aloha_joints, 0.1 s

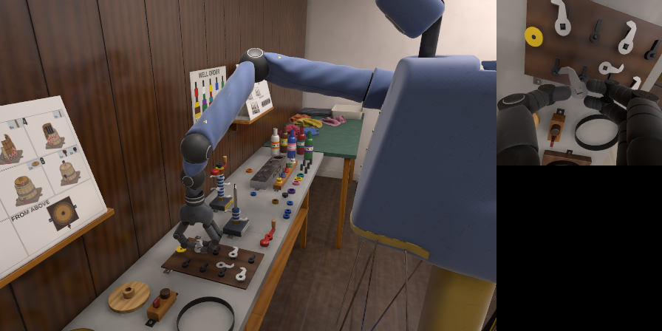R joints 103 -12 -118 92 -59 12 -7, 614 291 90, 0 0 -100, -93 -37 0, 21, tips 0 -24 159, 15 20 160, -15 19 160. Torso joints 745. Base. Camera 10 971 736, 48 -80 -36, -86 -51 -1
[1.801, -0.210, -2.058, 1.612, -1.032, 0.203, -0.130, 0.14, 0.000, -0.024, 0.159, 0.015, 0.020, 0.160, -0.015, 0.019, 0.160, 0.745, 0.000, 0.000, 0.000]

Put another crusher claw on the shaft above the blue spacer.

[1.873, -0.160, -2.083, 1.691, -0.991, 0.241, -0.424, 0.04, 0.000, -0.021, 0.157, 0.015, 0.018, 0.158, -0.015, 0.015, 0.158, 0.745, 0.000, 0.000, 0.000]
